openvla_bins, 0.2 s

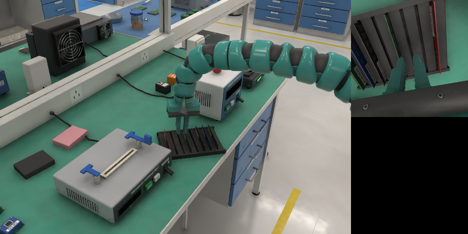R 22 48 1271, -5 83 55, -98 7 -19, 15. Camera 797, 1 -84 -55

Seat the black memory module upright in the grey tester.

155 124 133 128 130 125 34
